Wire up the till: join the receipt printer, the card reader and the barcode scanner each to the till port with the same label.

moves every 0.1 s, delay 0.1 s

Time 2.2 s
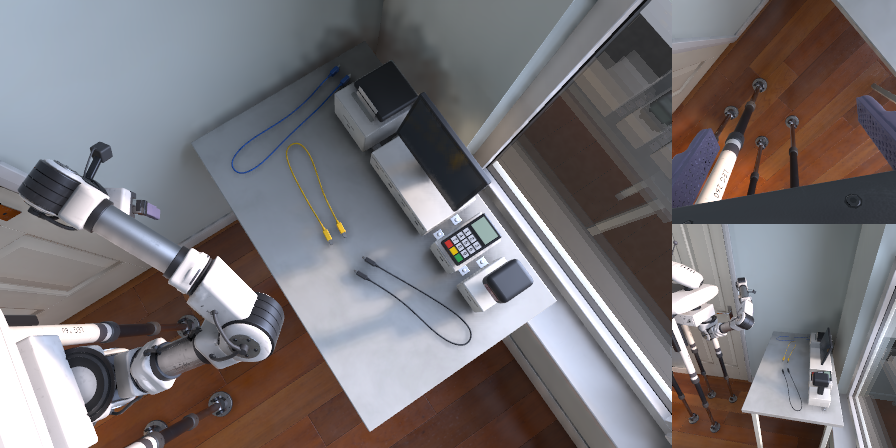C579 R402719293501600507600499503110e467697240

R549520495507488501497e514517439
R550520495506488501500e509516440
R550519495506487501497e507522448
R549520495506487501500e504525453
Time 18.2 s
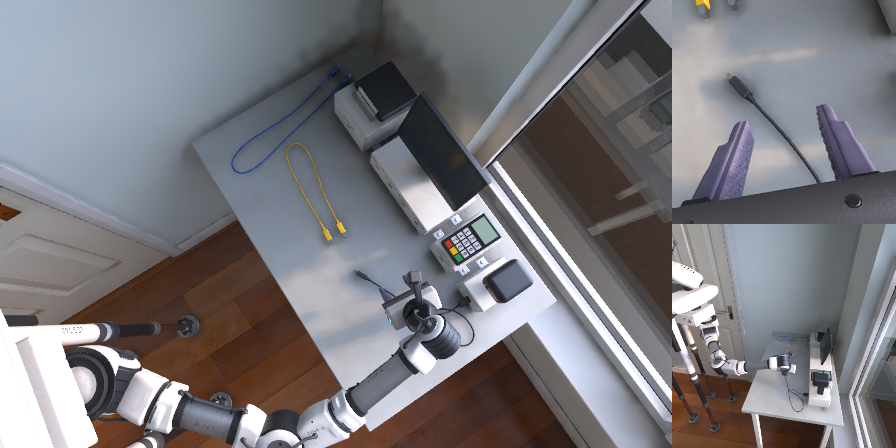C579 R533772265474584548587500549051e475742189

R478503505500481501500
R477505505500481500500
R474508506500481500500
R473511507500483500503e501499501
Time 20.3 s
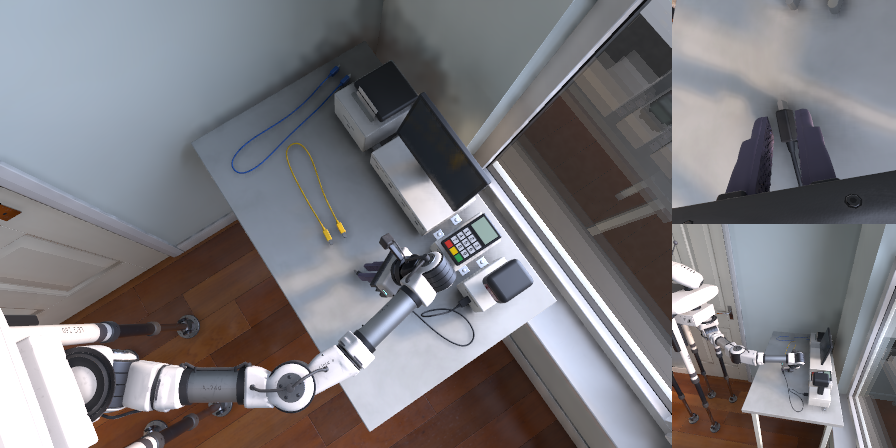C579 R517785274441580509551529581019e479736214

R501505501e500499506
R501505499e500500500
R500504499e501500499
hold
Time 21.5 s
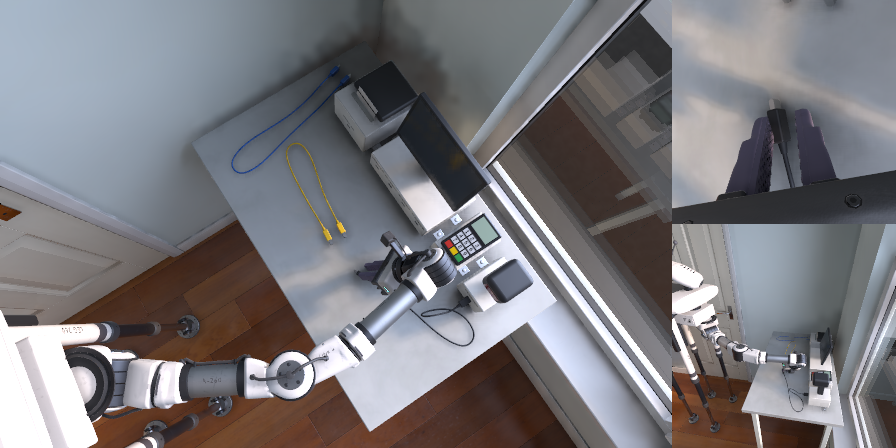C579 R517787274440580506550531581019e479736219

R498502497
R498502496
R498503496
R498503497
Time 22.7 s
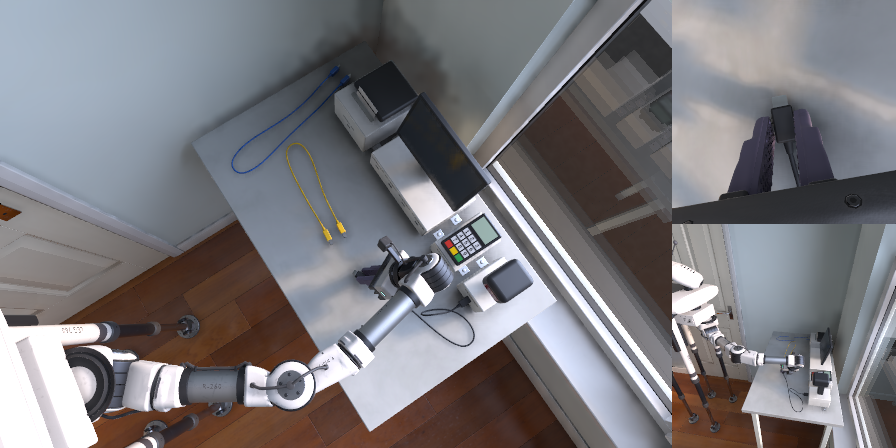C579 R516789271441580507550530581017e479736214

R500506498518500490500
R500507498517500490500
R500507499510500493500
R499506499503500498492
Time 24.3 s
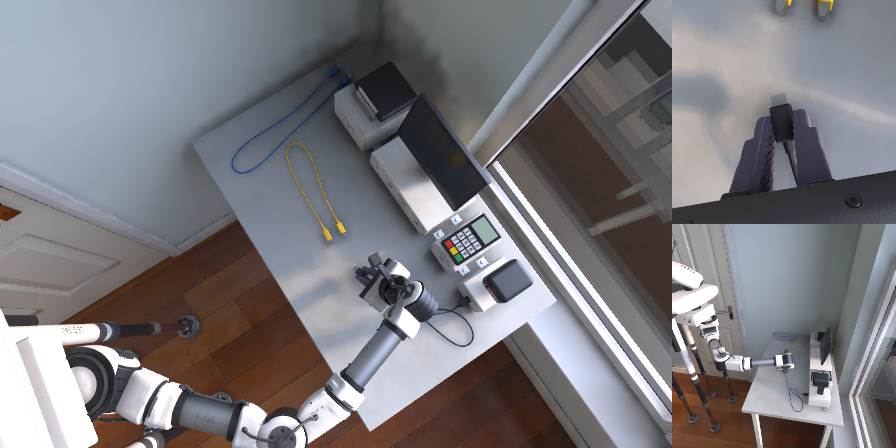C579 R516783273458584535564500577016e476736191

R503486511500519500500
R503491512500518500500
R503494512501518500500
R503497511501518499500e496491490
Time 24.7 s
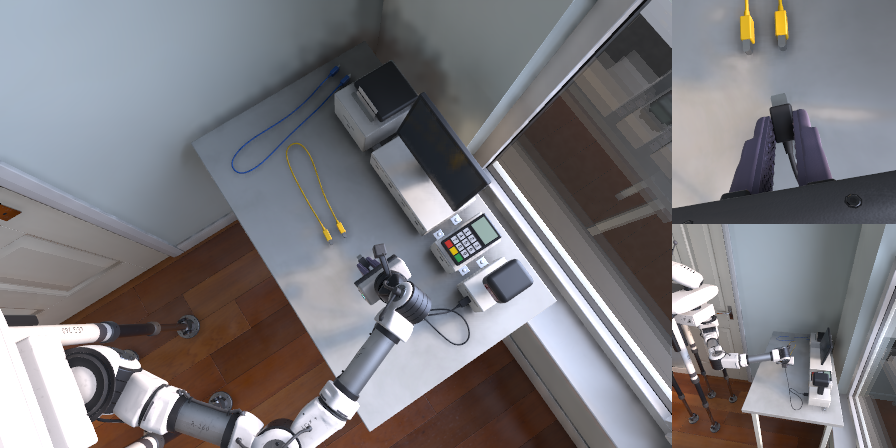C579 R517776278470584545583500556016e474732186

R503498510500518499500
R503498510500518500500
R503499511500518500500
R503500510500518500500
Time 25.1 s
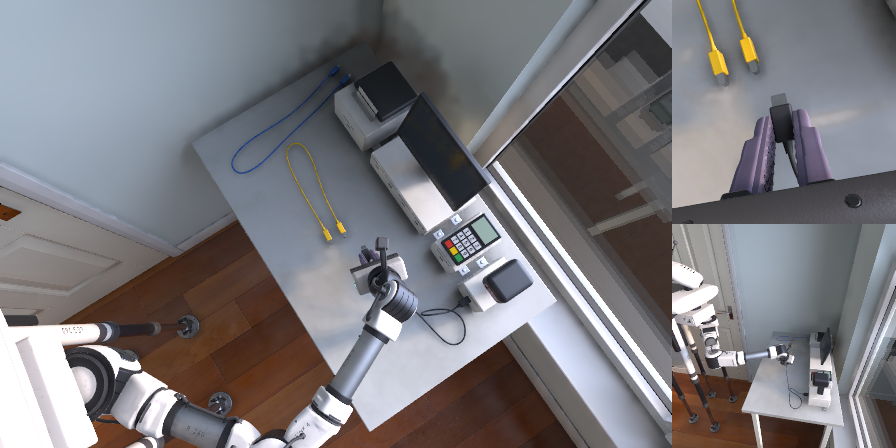C579 R518775283483584551595500531016e473728183

R503499510501519500500
R504499510501519499500
R503499510500519499500
R503499510500519500500
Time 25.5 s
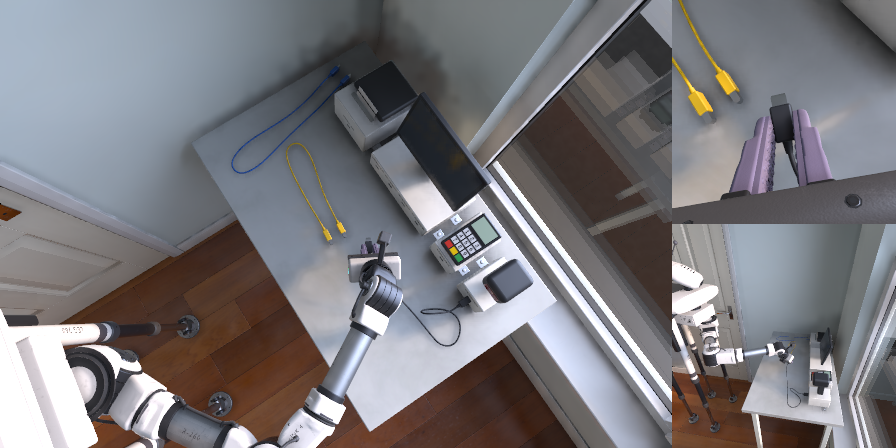C579 R520775287498584554600500503016e471723181

R503499510500518500500
R503499510500518500500
R503499509500518500500
R503498509500518499500
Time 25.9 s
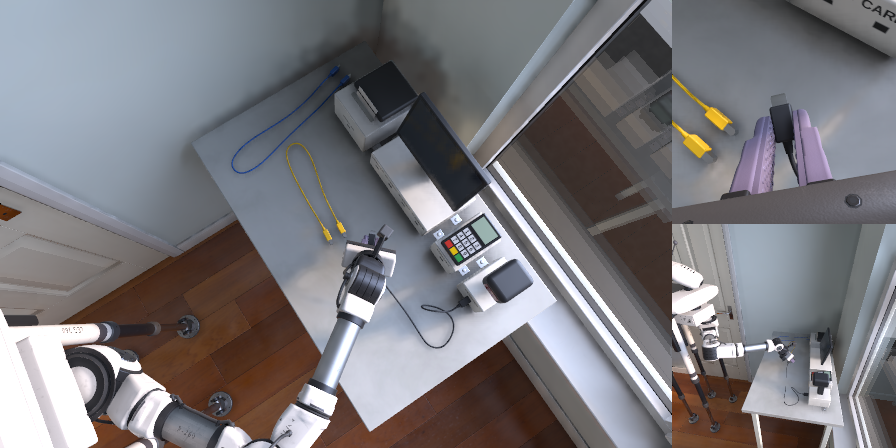C579 R521774292513584552597500475016e470714183

R503499509500518499500e498481512
R503500509500518500500e502494512
R504502510500518500500e505502512
R505503511500519500500e506503515
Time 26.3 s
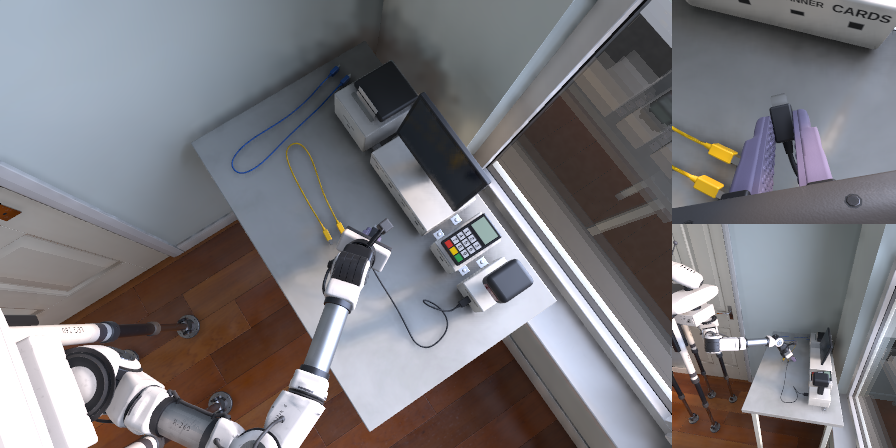C579 R522774296527584547587500450016e470707188

R506505512500519500500e507506517
R508509514500519500500e508506523
R510512516500519500500e508504529
R514514518500516500500
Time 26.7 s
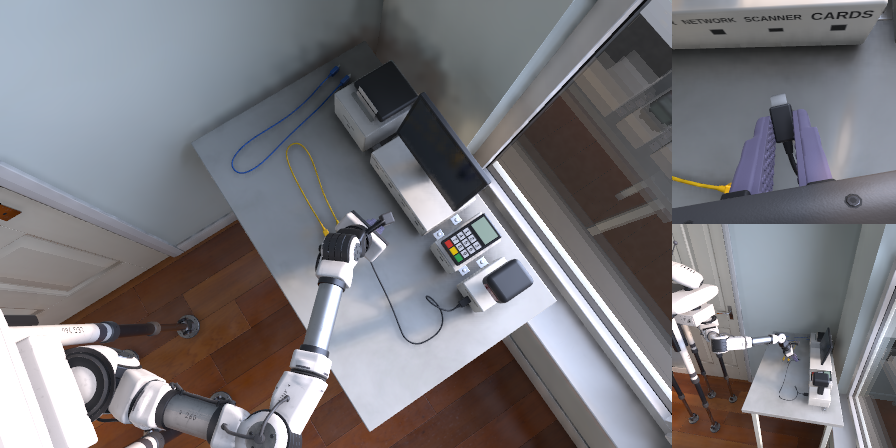C579 R525777301539584537569500428016e473710197

R519512519500512499500
R519507516
R515502511500502500500
R508500505
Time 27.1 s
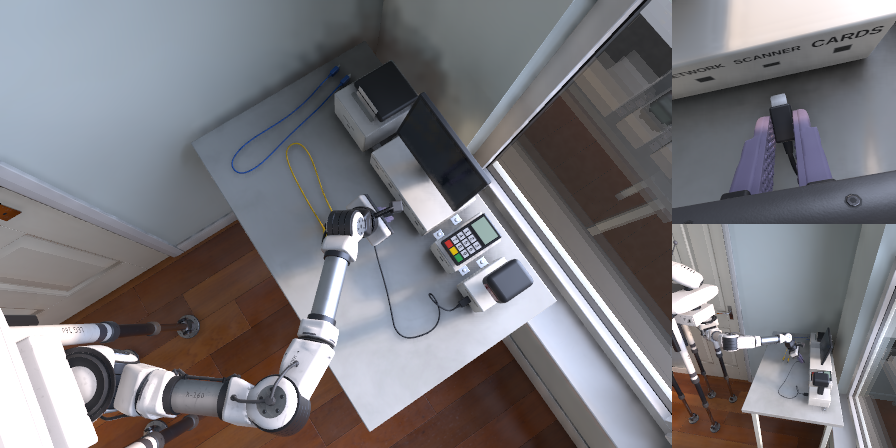C579 R532781309545584530555500417016e476713209

hold
hold
hold
R503500502
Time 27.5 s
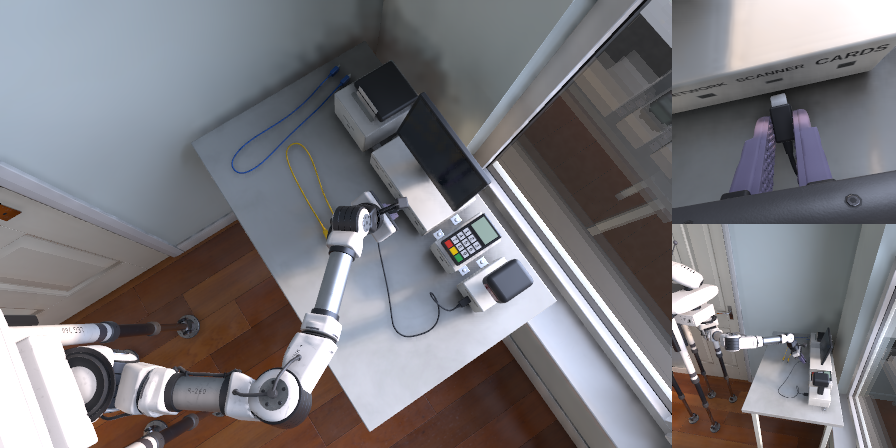C579 R534781310545584530555500416016e477714211

R505500505
R505500505
R504500503
R505500502
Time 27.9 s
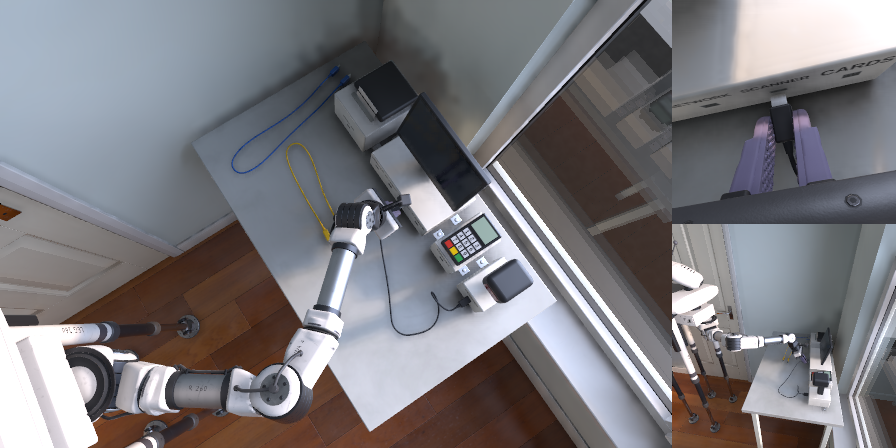C579 R536781312545584530555500416016e477715213

R505500503
R505500504
R508500505
R510500507501500498500
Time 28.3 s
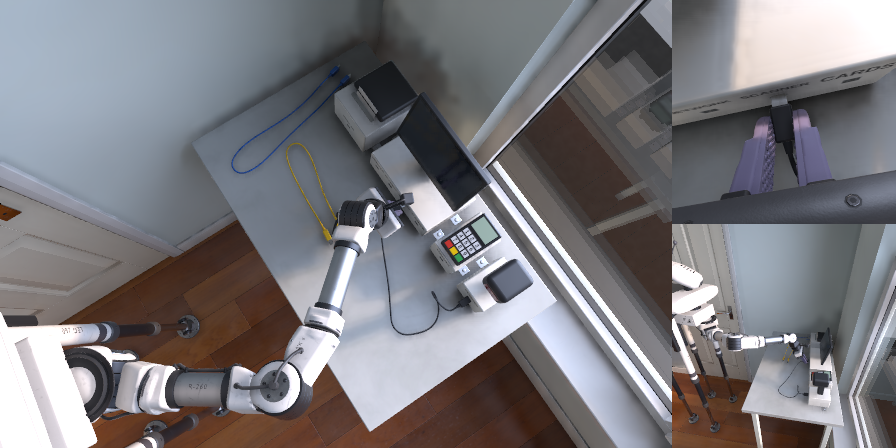C579 R537781312544585529555500416016e477716215

R512500508
hold
hold
R507501504
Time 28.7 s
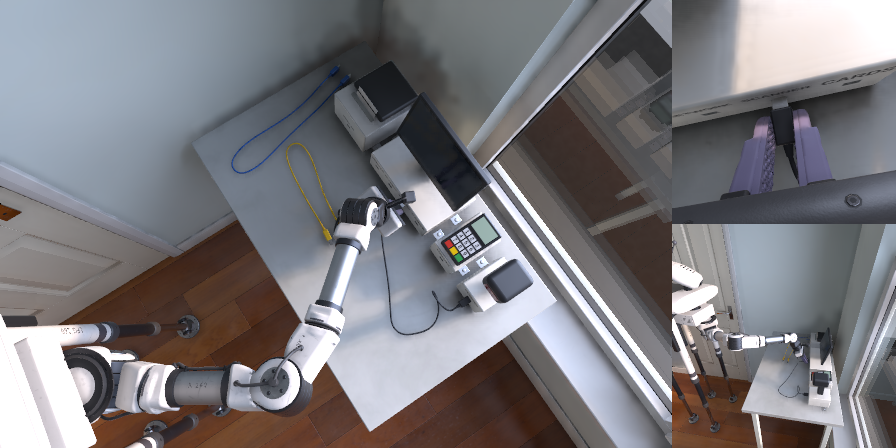C579 R537781312544586528554499416016e477716216

R503501502
R503501502
hold
hold
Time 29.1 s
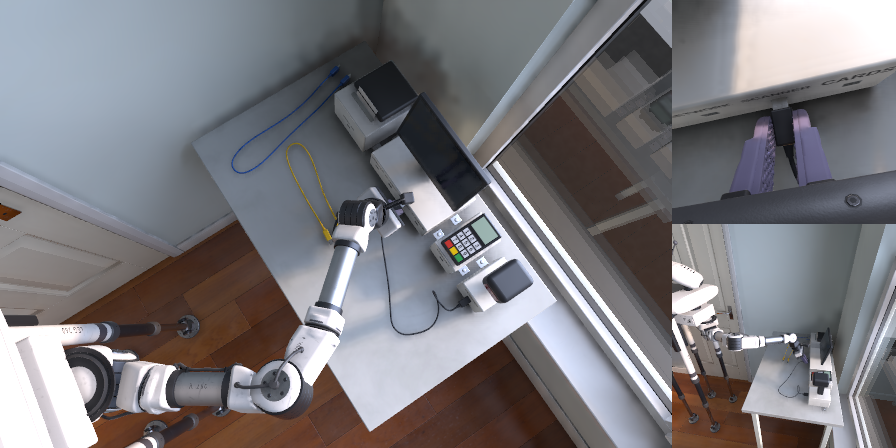C579 R537781312545584529554499416016e477716215

R499500500
R496500498
R496500498
hold
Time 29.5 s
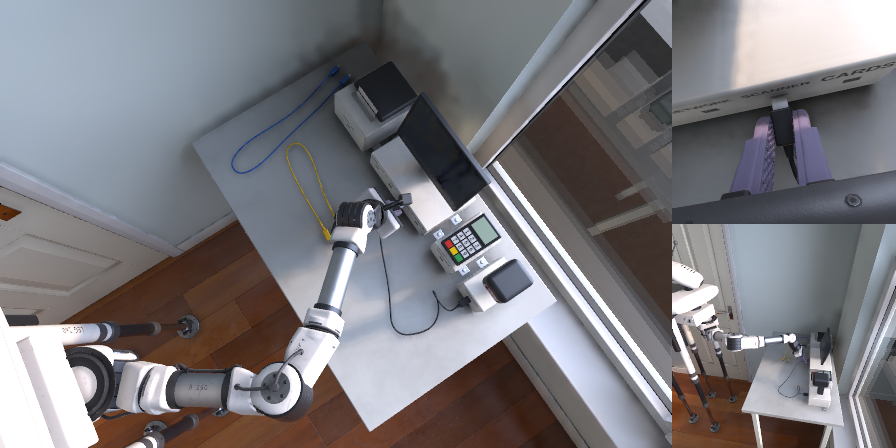C579 R537781312546584529554500416016e477715214

hold
hold
R501500500
R503500501
R504500503
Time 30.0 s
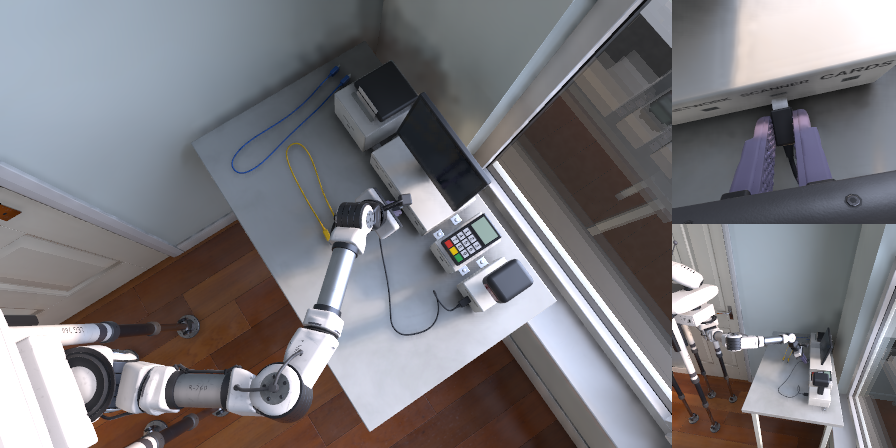C579 R537781312546584529554500416016e477715213

R505500504
R505500504
R507500505
R510500506
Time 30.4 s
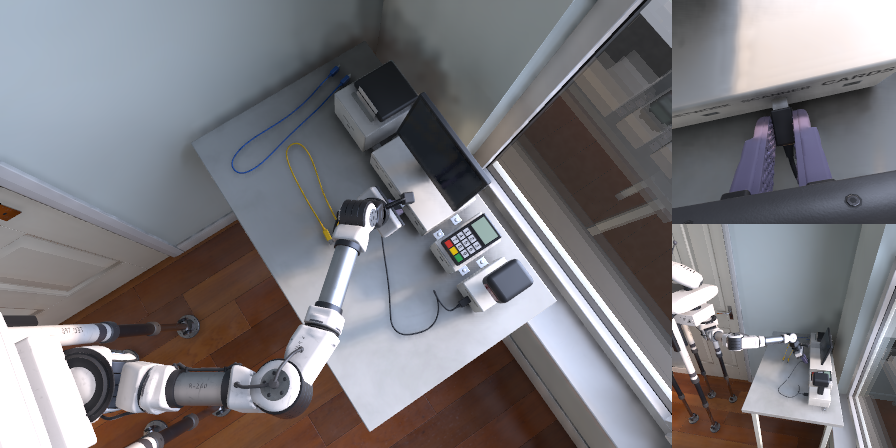C579 R537781312545585528554499416016e477716215

R511501507
R512501507
R511501507
R507501504
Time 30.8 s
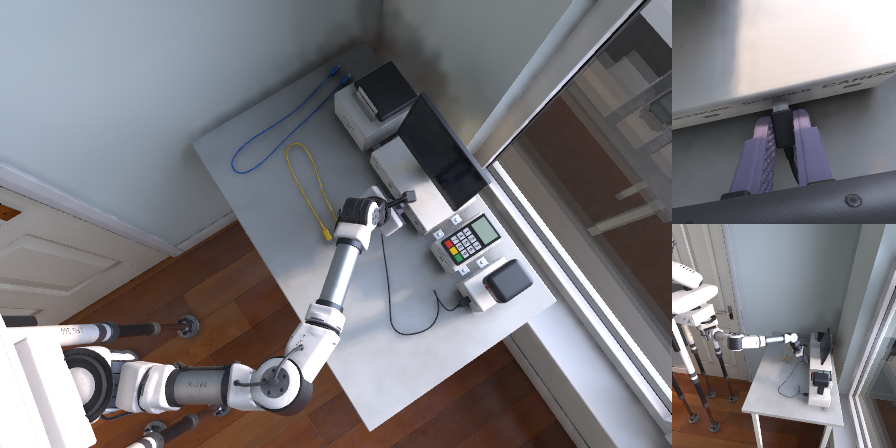C579 R538781313544586528554499416016e477716216

R503501502
hold
hold
R499502500
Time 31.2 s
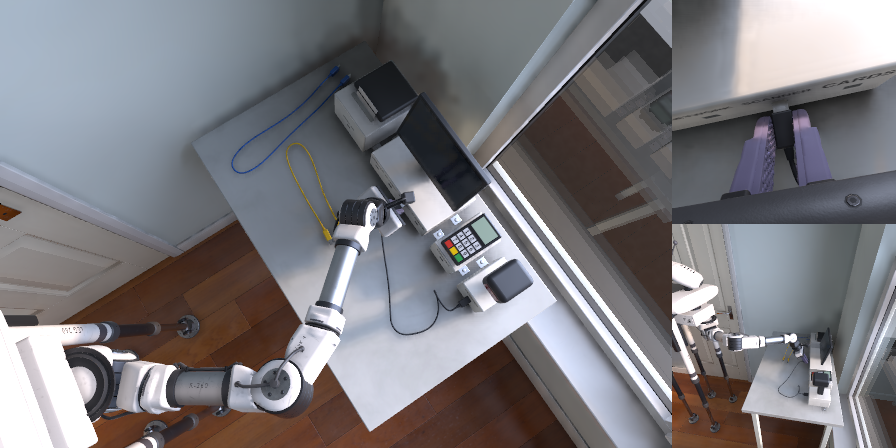C579 R538781313545584529554499416016e477716215

R496503498501499499500
R496503497
hold
hold
